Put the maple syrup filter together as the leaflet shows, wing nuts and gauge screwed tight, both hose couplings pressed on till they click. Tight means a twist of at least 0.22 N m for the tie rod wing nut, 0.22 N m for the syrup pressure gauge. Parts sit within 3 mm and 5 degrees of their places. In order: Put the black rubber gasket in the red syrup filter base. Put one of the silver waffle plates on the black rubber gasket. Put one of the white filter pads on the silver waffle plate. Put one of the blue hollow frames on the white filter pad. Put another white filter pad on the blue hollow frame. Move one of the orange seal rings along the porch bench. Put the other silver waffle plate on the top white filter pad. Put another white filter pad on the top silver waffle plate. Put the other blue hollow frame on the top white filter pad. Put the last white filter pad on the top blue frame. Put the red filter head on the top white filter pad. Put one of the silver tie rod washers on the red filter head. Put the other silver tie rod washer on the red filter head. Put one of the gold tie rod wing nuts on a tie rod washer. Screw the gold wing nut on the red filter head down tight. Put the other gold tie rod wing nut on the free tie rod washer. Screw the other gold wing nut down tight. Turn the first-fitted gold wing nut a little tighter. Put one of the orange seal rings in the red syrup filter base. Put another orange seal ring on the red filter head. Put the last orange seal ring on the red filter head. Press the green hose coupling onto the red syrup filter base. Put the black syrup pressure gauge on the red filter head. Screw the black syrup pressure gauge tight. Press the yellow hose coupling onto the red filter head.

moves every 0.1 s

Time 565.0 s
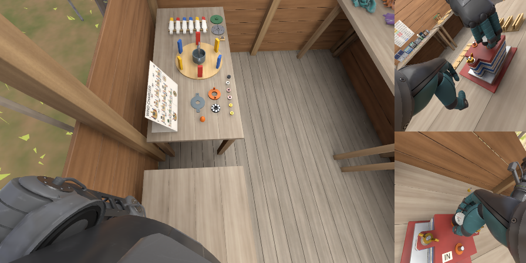C570 R512710102500600500416500554031t515521624i524568625m506568625r490540562e589610138 L508713143500600500411500546018t517476607i517430608m506457574r490460566e434646227

R500500500500550500500r500500497e466511482
R500500499500553500500t501514497m499492498r500501497
R500500499500554500500t502516497i499492499m499491497
R500500499500554500500t502518496i499491498m499490496r500501497
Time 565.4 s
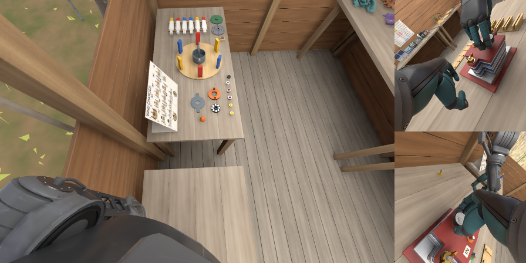C570 R512711102500600500475500597031t514522624i524567625m506568626r490541559e574614129 L508713143500600500411500546018t517476607i517430608m506457574r490460566e434646227

R500500499500554499500t503518496e460503483
R500500499500554499500r500501498
R499500499500554499500
R499500499500554500500
